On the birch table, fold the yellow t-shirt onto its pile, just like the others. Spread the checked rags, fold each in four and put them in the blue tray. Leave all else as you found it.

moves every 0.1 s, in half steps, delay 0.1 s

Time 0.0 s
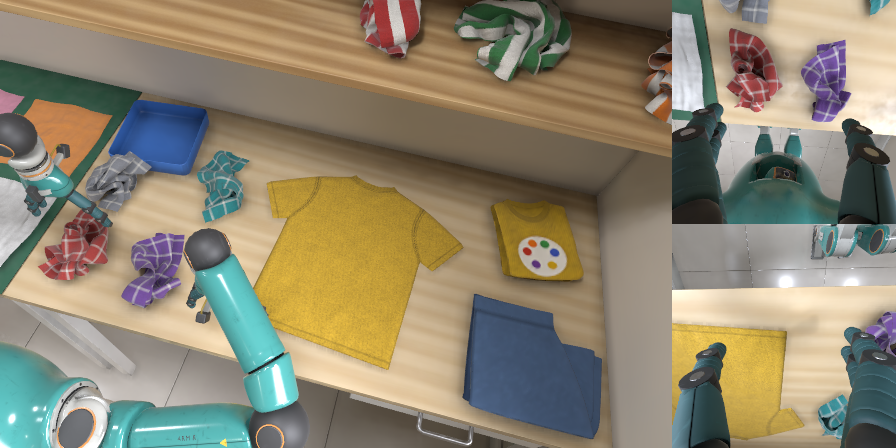C558 R459726343500600501402500522126t500425646i512574647m488574647e491695280 L377708384500600500598500479126t500575645i512426647m488426647e305670383

hold
R500496500 L500496500
R500490500e501496502 L500488500e503500505
R499480498e501486502 L499478498e505496507
R500468500e500474500 L500468497e503486505
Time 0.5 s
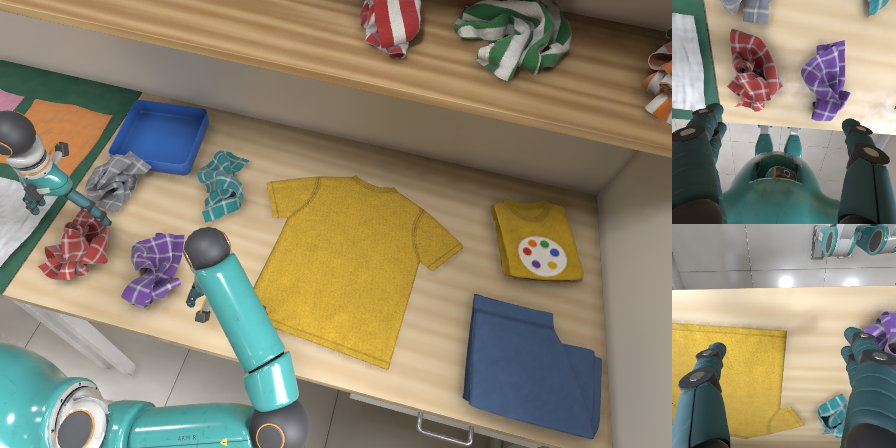C558 R459723343500600501402500522126t500425646i512574647m488574647e491693281 L377706383500600500598500478126t500575645i512426647m488426647e306669383

R500460500500500500500e500468503 L500460500e506478501
R500452500e500466503 L500452500e507472500
R500450500e500462503 L500450500e506468498
R500452500e497456500 L500452500502500499500e505464497
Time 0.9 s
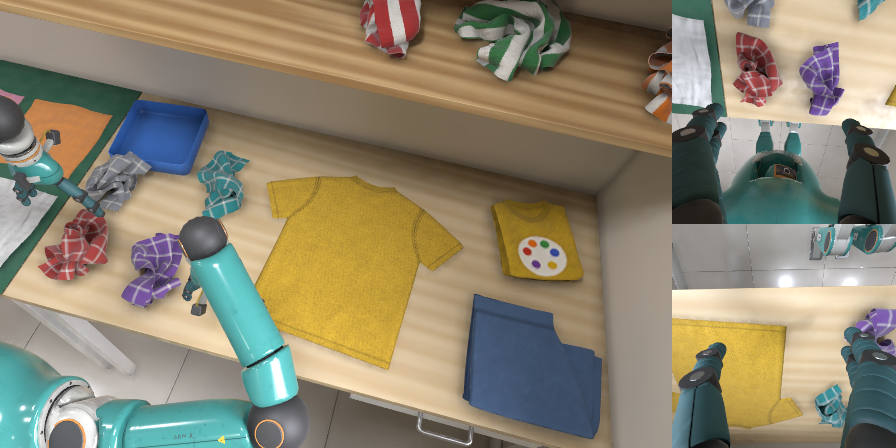C558 R459713343500600501402500522126t500425646i512574647m488574647e491686281 L377695383500600500598500479126t500575645i512426647m488426647e307663383

R500456500500500500500e498456497 L500456500e502466496
R499458498e498458497 L499458498e504466495
R499460498e498460497 L500460500e504466495
R500464500e498460494 L500462500e504466495
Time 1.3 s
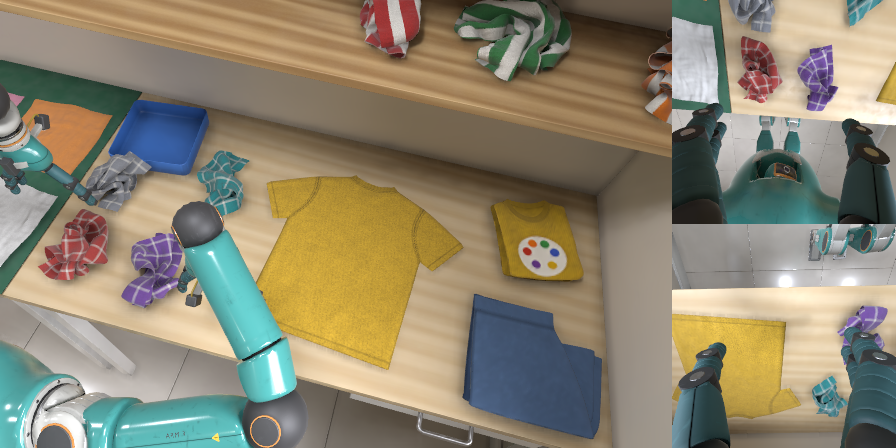C558 R459704343500600501402500522126t500425646i512574647m488574647e490677281 L377686383501600501598499479126t500575645i512426647m488426647e307656382

R498462501503500500500e498458494 L500462500e501464494
R500462500e497456492 L499462498e501462494
R500458500e495452493 L500458497503500500500e501460492
R500458500e495450493 L499458498e501460492
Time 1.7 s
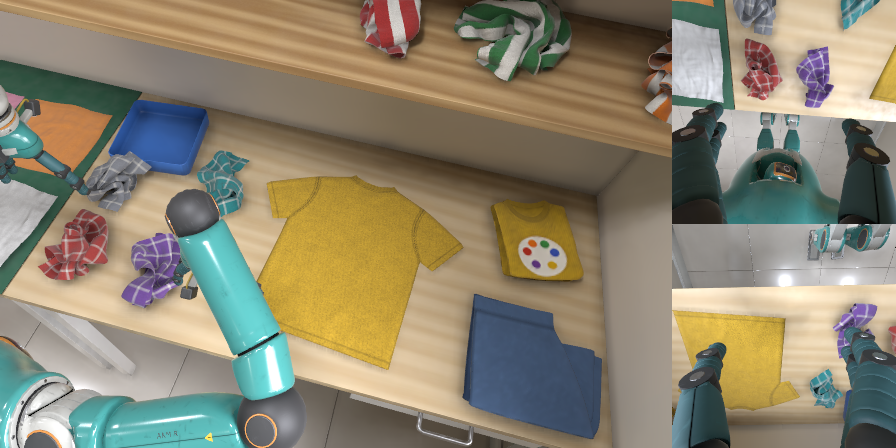C558 R459695343500600502402500522126t500425646i512574647m488574647e489667279 L377677383501600502598500479126t500575645i512426647m488426647e308648381

R499458498e494448492 L500456500e500458490
R499456498e493446490 L500456500e501456487
R500460500e494444487 L500458497e499456488
R500458500e492440486 L499458498e500456486
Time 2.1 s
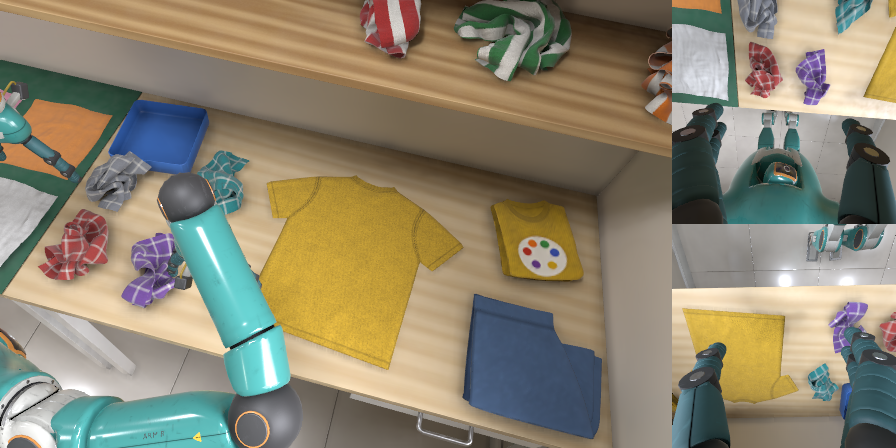C558 R459685343500600502402500522126t500425646i512574647m488574647e488655278 L377667383501600502598500479126t500575645i512426647m488426647e308638378

R499456498e488434484 L499456498e499454481
R499456498e486428480 L499456498e499452478
R498456501e482422478 L500456500e500452476
R498460501e479418478 L501460502e500456473
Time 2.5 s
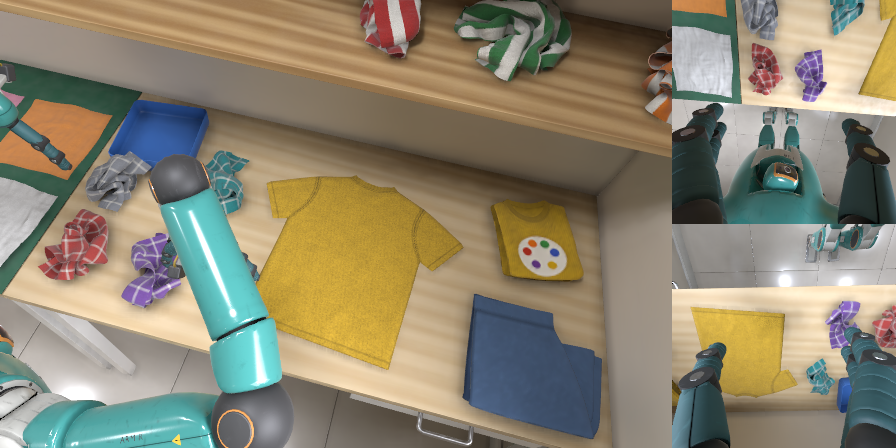C558 R459675343501600503402500522126t500425646i512574647m488574647e485639274 L377657382501600502598500479126t500575645i512426647m488426647e308628373

R498470501e474416477 L501470502e502462472
R500478503498498501500e468416479 L501480504e502468469
R502490503e472434488 L500494507497500500500e504484478
R503502505498500501500e483464497 L502502506496500501500e506500491
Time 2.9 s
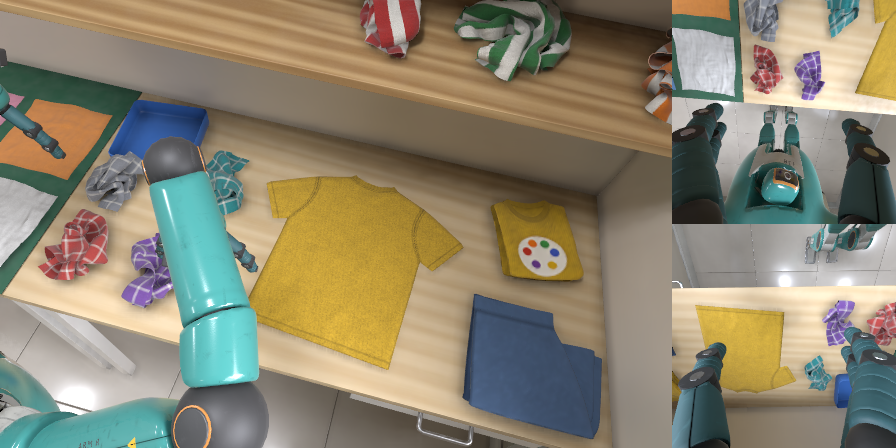C558 R459670343500600502402500521126t500425646i512574647m488574647e478622270 L377652383501600502598500478126t500575645i512426647m488426647e309621367

L502510506
R500500503
hold
hold
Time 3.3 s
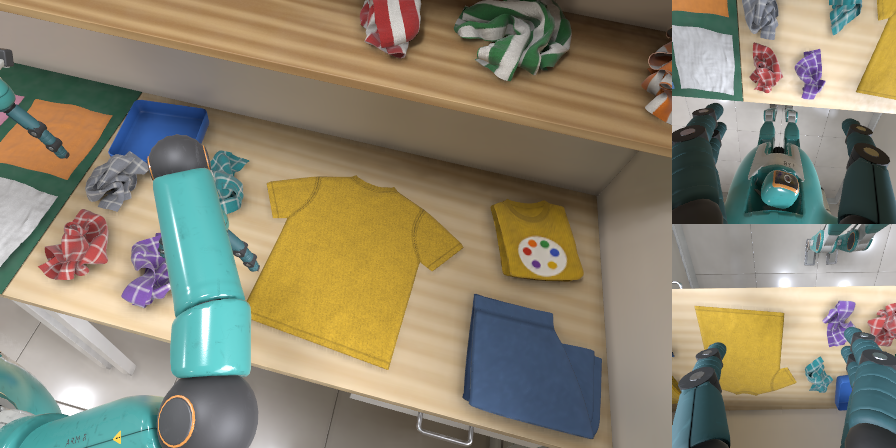C558 R459671344500600501402500522126t500425646i512574647m488574647e478621271 L378654384500600500598500479126t500575645i512426647m488426647e309622368

R499496498500500500500 L498496497 E499501
E486512
E460535
E432559
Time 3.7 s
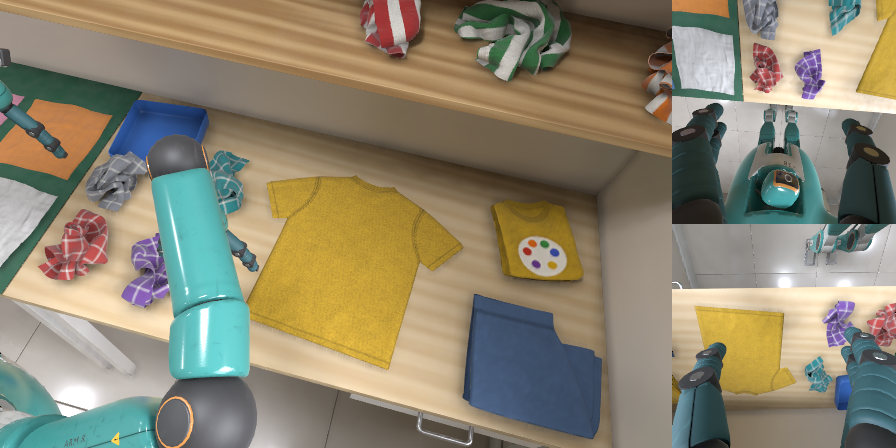C558 R459671344500600501402500522126t500425646i512574647m488574647e478621271 L377654384500600500598500479126t500575645i512426647m488426647e309622368

E417572
E424565
E451543
hold
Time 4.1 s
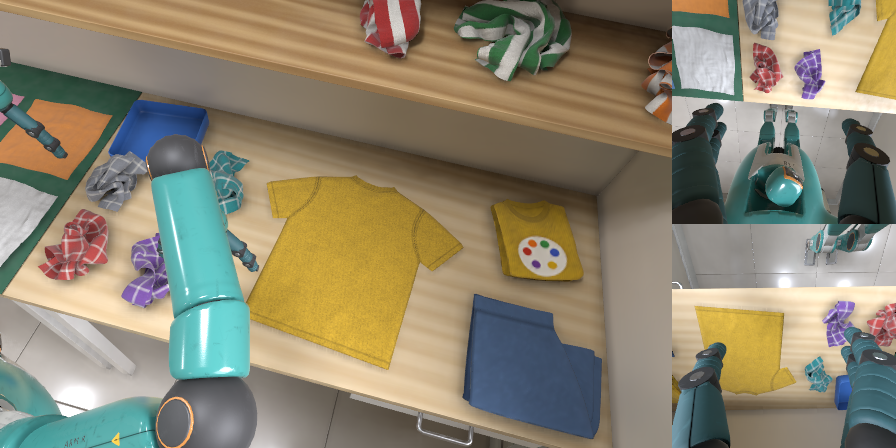C558 R459671343500600501402500522126t500425646i512574647m488574647e478621271 L377654384500600500598500479126t500575645i512426647m488426647e309622368

hold
hold
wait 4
R501498498
R504498498
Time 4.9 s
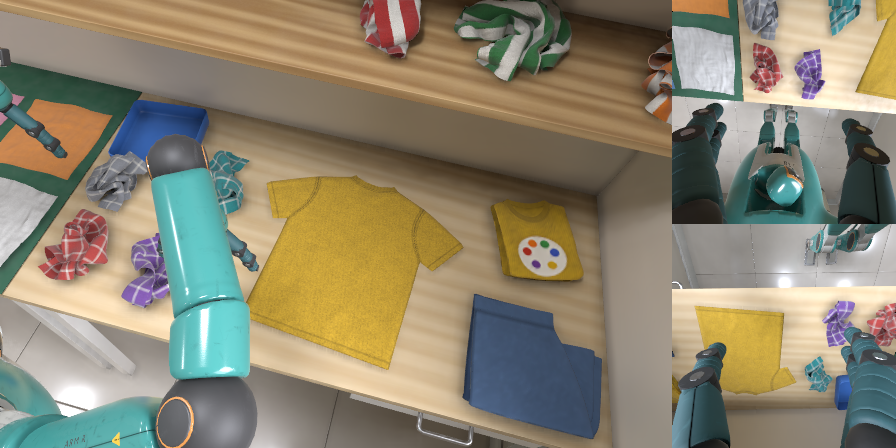C558 R459671343500600501402500522126t500425646i512574647m488574647e478621271 L377653384500600500598500479126t500575645i512426647m488426647e309622368

R505498496502502501500
R508496495502504501500
R510496495502506501500e502502489
R513496494503506499500e501500487
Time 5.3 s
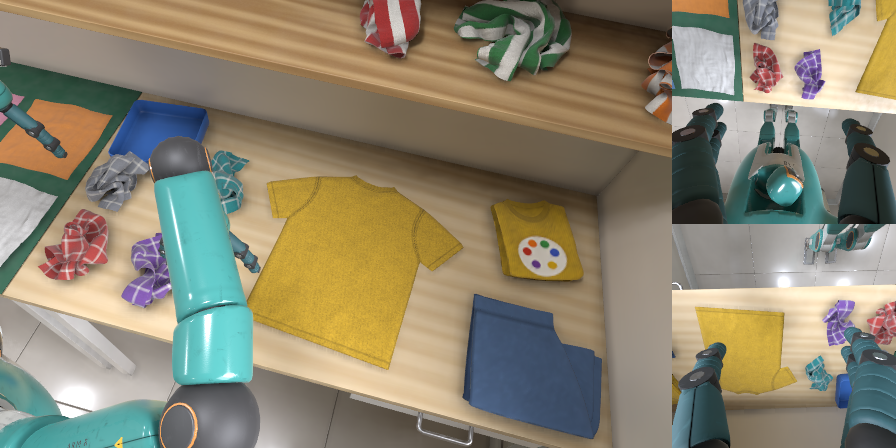C558 R460671343500600502403499523126t500425646i512574647m488574647e478622270 L377653384500600500598500479126t500575645i512426647m488426647e309622368

R511496493504506500500e503504483
R514498492503506502500e506508483
R517500492502508504500e508512484
R517498492503508502500e509514482
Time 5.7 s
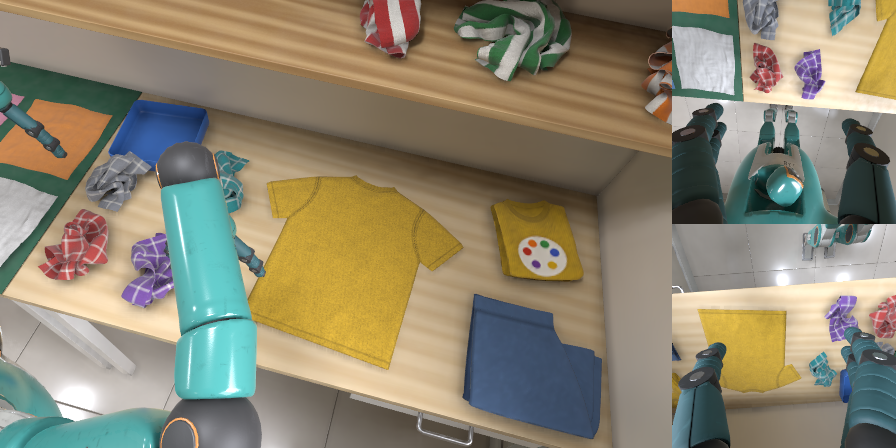C558 R464670341498600504404497528126t500425646i512574647m488574647e480623266 L377653384500600500598500479126t500575645i512426647m488426647e309622367

R515500491505508503500e509516482
R515502491504508505500e509518482
R512504491503508507500e509520485
R510506495503506507500e513524487
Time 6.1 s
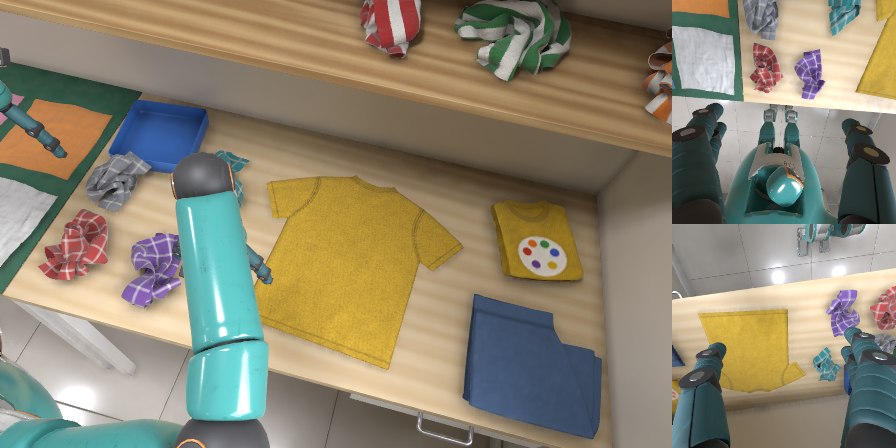C558 R467670339495600508406493534126t500425646i512574647m488574647e482627262 L377653384500600500598500479126t500575645i512426647m488426647e309622368

R509508496505506508500e512528489
R506510499505506508500e514526492
R502512501504504509500e512528496
R497514505502502508500e513528501
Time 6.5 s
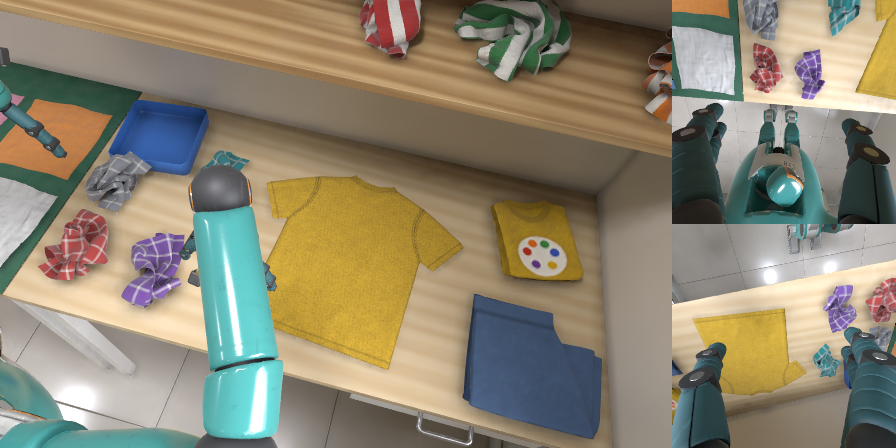C558 R468672339491599511408487537126t500425646i512574647m488574647e484632260 L377653384500600500598500479126t500575645i512426647m488426647e309622367

R492514509502500508500e517532506
R486514510501498510500e518534513
R481514516503498511500e514532518
R474516519501496510500e512526522
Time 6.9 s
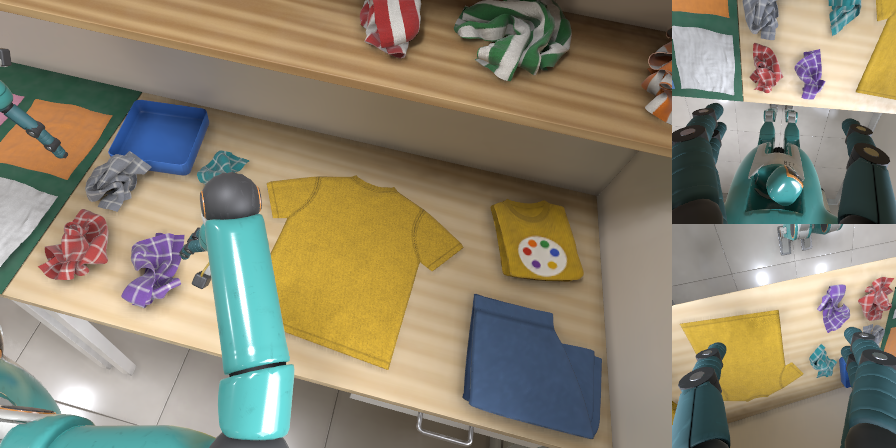C558 R467675340483598513410480538126t500425646i512574647m488574647e487640262 L377653384500600500598500479126t500575645i512426647m488426647e309622367

R471518520499494509500e512530531
R469510523500492507500e508520533
R466512524499490506500e506514536
R462504523498490503500e504510540
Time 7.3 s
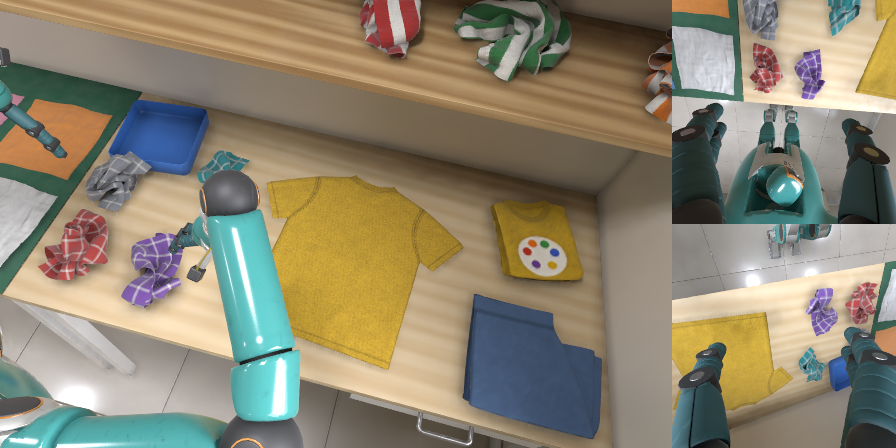C558 R460678345476597511409474533126t500425646i512574647m488574647e489644270 L377653384500600500598500479126t500575645i512426647m488426647e309622368

R457506523499490502500e501510543 Le501504506
R457504523497488501500e499502544
R459496521498488499500e495494542
R457500520498488496500e494494543
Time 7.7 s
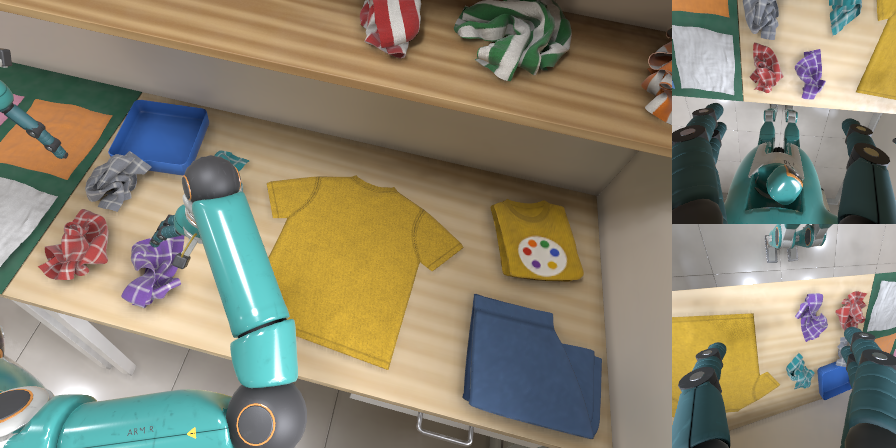C558 R453679349475596508408473527126t500425646i512574647m488574647e489646277 L377653384500600500598500479126t500575645i512426647m488426647e309622368

R458502519499488494500e491492549
R459496517497488493500e490484543
R460494515497488493500e488482542
R464492513498488492500e487478537
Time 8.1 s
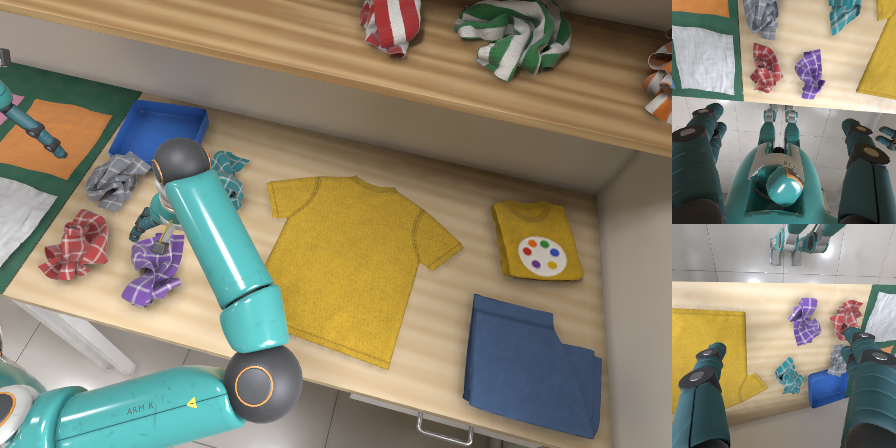C558 R443679354479598503404478518126t500425646i512574647m488574647e487642289 L377654384500600500598500479126t500575645i512426647m488426647e309622368

R468492511499490490500e484474533
R471492508500490488500e485474528
R474492508499492490500e484474525
R478494505499492490500e484476525
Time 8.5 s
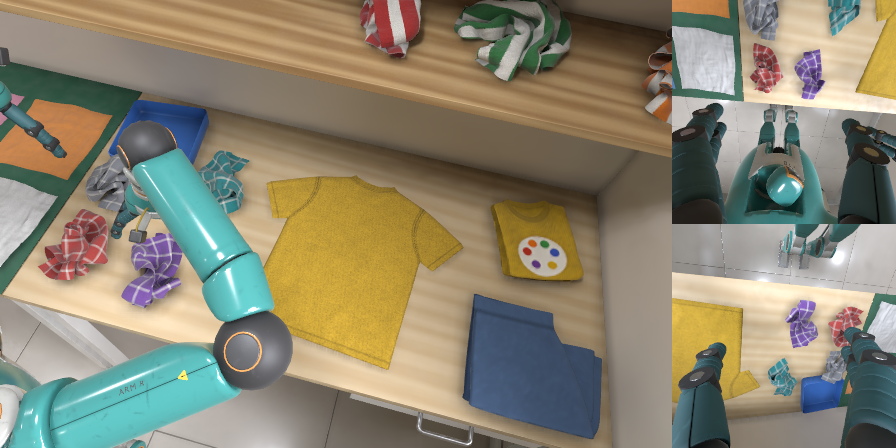C558 R437677356485599502402485512126t500425646i512574647m488574647e484638294 L377653383500600500598500479126t500575645i512426647m488426647e309622367

R481490505500494488500e483470520
R482494503499494490500e485474517
R485490502501496491500e485474512
R489494503500496493500e487482513
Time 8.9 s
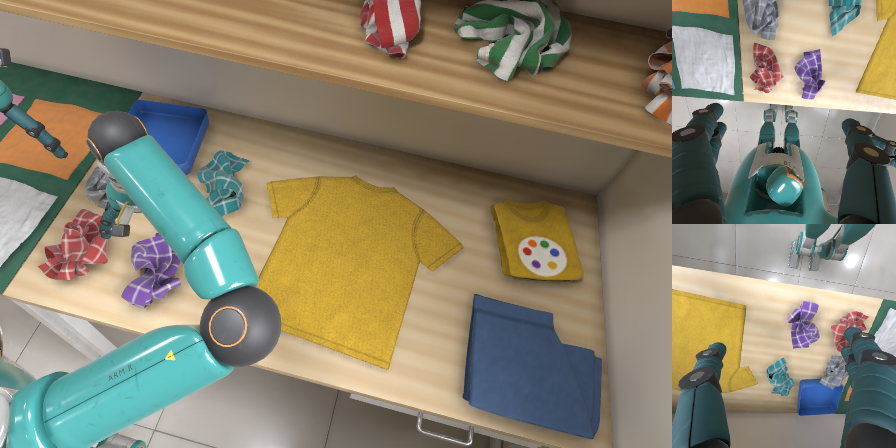C558 R432675357494600500400494507126t500425646i512574647m488574647e480631300 L377653384500600500598500479126t500575645i512426647m488426647e309622368

R492494502500498493500e491488511
R494494501500498493500
R496496500e492488505
R497496501499498497500e494488501
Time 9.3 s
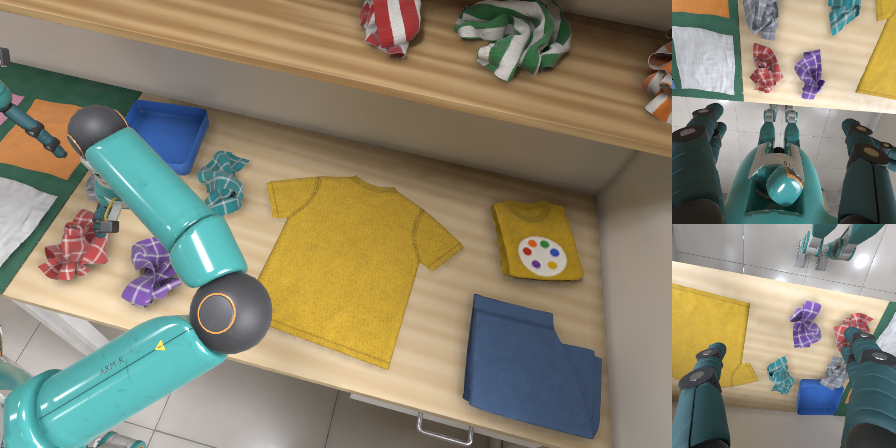C558 R430674357499600500400499505126t500425646i512574647m488574647e478629302 L377653384500600500598500479126t500575645i512426647m488426647e309622368

R498498499
hold
hold
hold
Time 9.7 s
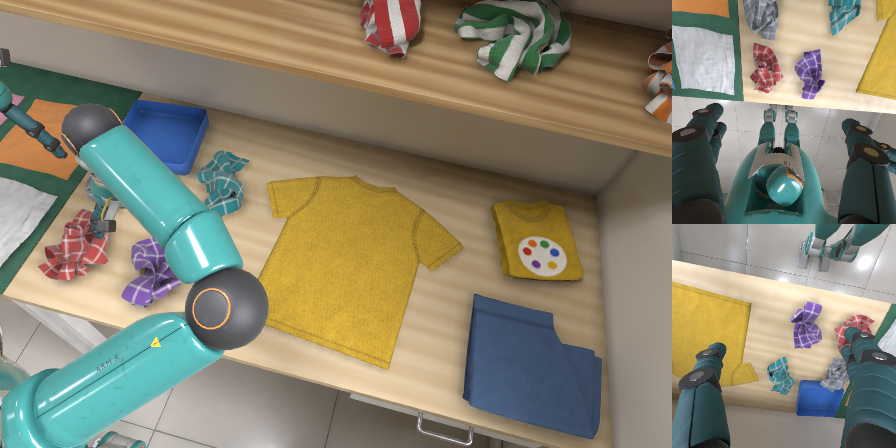C558 R430674357500600500400500504126t500425646i512574647m488574647e478628302 L377653384500600500598500479126t500575645i512426647m488426647e309622368

R500500500
hold
B500499499
B501496499
B502493498
B503491497
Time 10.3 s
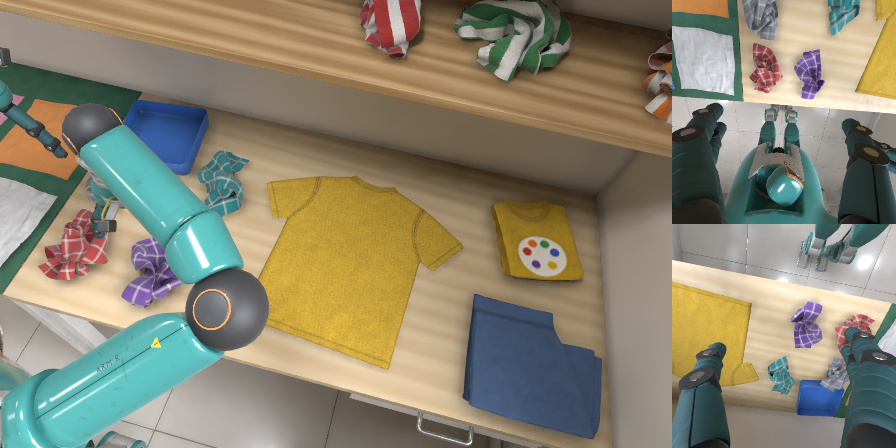C558 R431674357500600500400500504126t500425646i512574647m488574647e479628302 L378653384500600500598500478126t500575645i512426647m488426647e311622368

B503488495
B504486495
B505483494
B505481493
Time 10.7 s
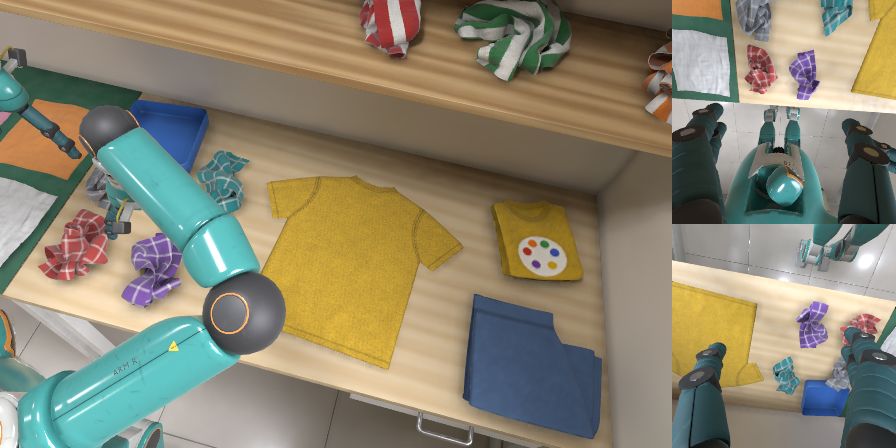C558 R438674356500600500400500506126t500425646i512574647m488574647e486628300 L386653383500600500597500477126t500575645i512426647m488426647e319622369

B506479492
B507477492
B507475491
B507473490
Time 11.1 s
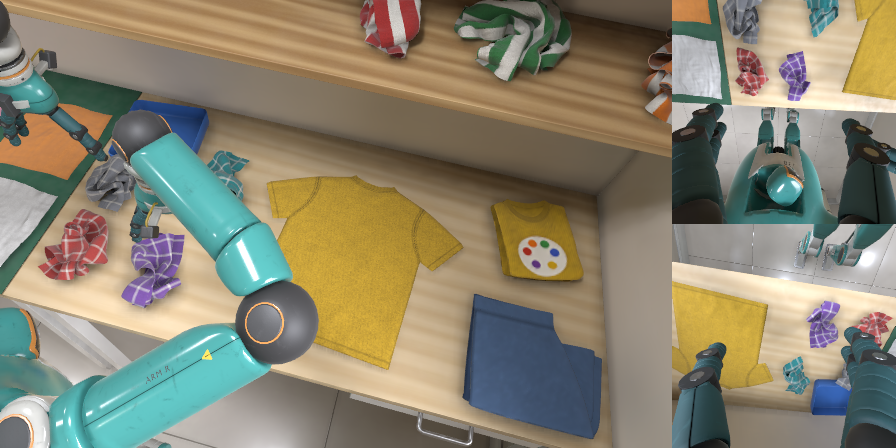C558 R448674355500600500400500508126t500425646i512574647m488574647e494628298 L396653383500600500597500475126t500575645i512426647m488426647e328622370

B508470489
B509469489
B509467488
B509466488
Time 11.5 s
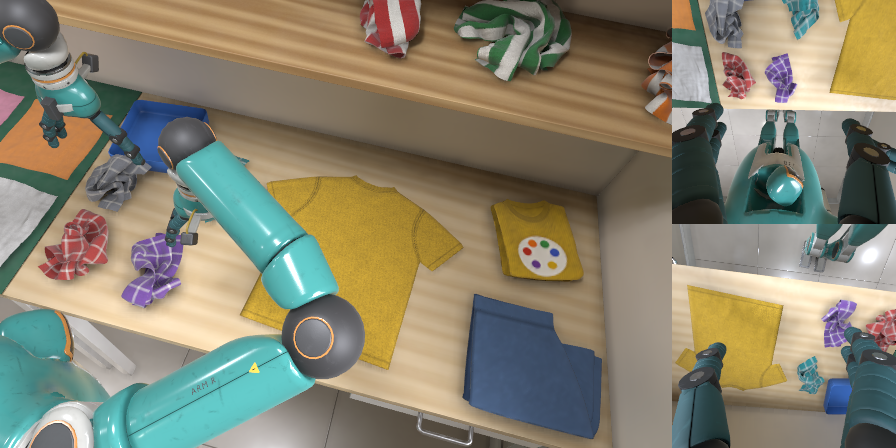C558 R465674352500600500401500511126t500425646i512574647m488574647e511628293 L415653382500600500596500471126t500575645i512426647m488426647e348622371

B509465487
B510464487
B510462487
B510461486
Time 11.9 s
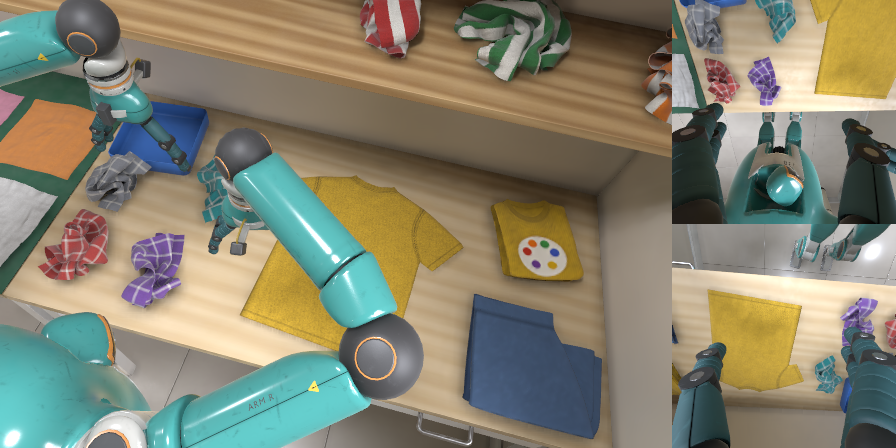C558 R482674348500600500401500515126t500425646i512574647m488574647e524628288 L432653380500600500595500468126t500575645i512426647m488426647e363622372

B511461486
B511461486
B511460486
B511460485
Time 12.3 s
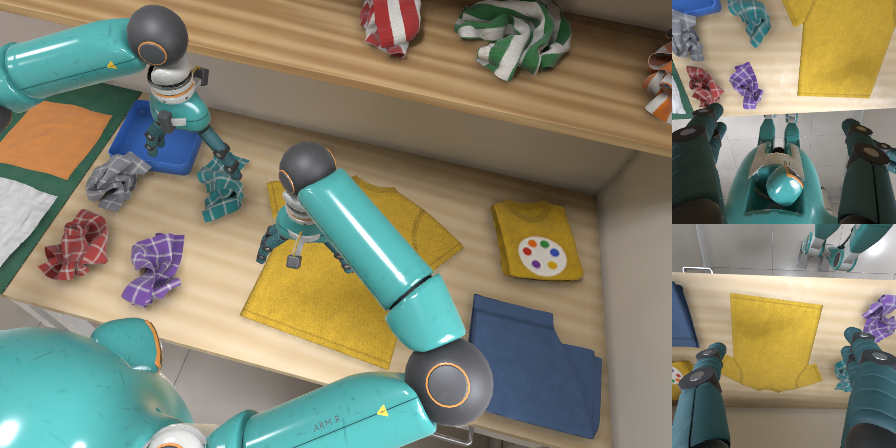C558 R505674343500600500402500520126t500425646i512574647m488574647e546628280 L457653377500600500593500464126t500575645i512426647m488426647e390622372

B511460485
B511460485
B511460486
B510460486
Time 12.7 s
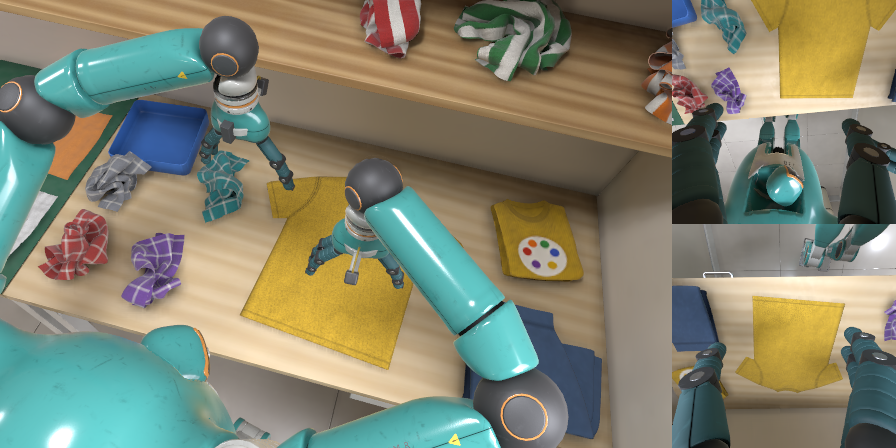C558 R523674337500600500403500523126t500425646i512574647m488574647e560628274 L477653374500600500592500460126t500575645i512426647m488426647e407622371

B510461486
B510462486
B510463487
B510464487
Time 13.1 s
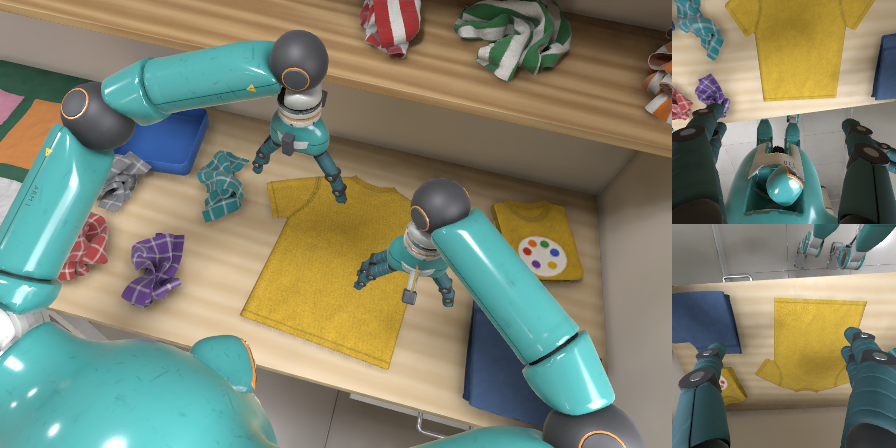C558 R546674329500600500404500528126t500425646i512574647m488574647e581628263 L501653368500600500590500456126t500575645i512426647m488426647e434622368

B510465487
B509467488
L500500500 B508469489
B508470489
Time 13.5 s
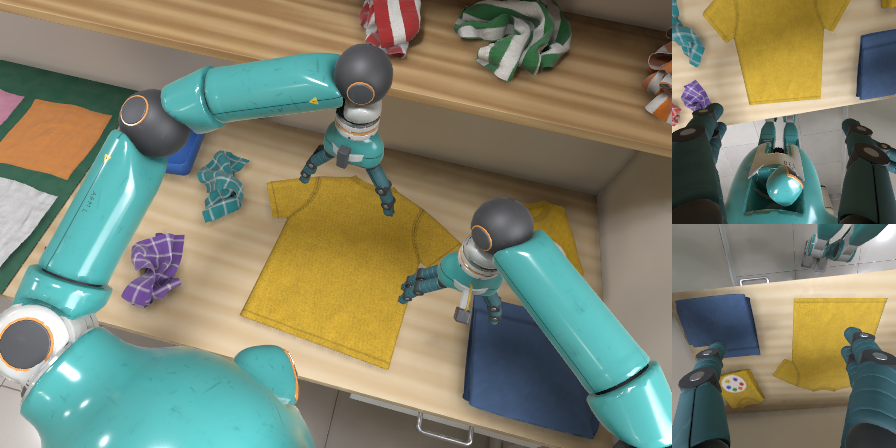C558 R561674324500600500405500531126t500425646i512574647m488574647e592628258 L518653364500600500588500453126t500575645i512426647m488426647e448622367

B508472490
B507474491
B507476491
B506478492
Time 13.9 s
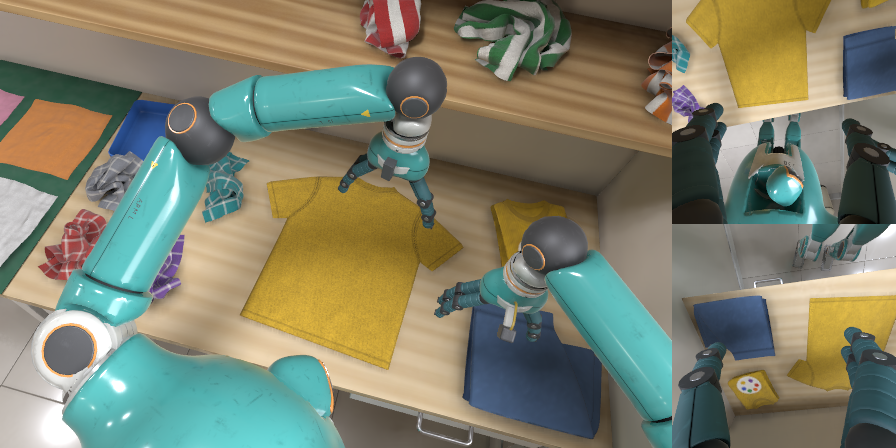C558 R577674317500600500406500534126t500425646i512574647m488574647e607628249 L535653358500600500587500450126t500575645i512426647m488426647e467622364

B506480493
B505482494
B504485494
B503488495
